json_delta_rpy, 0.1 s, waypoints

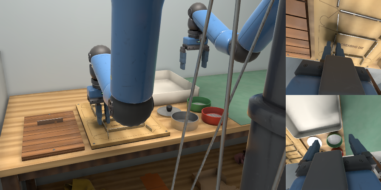R 612 -212 152, 0 0 -100, 0 -100 0, 94. L 449 221 30, 0 0 -100, 4 -100 0, 18. Base. Camera -406 377 446, 88 -31 -35, -33 -94 1

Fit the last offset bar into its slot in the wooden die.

{"right": {"position": {"x": -0.3, "y": 0.7, "z": -0.3}, "rotation": {"roll": 0.9, "pitch": -0.1, "yaw": -0.2}}, "left": {"position": {"x": 4.0, "y": 7.1, "z": 7.8}, "rotation": {"roll": 0.0, "pitch": 0.1, "yaw": 3.8}}, "base": {"forward": -0.3, "left": -0.5, "turn_left": 0.0}}
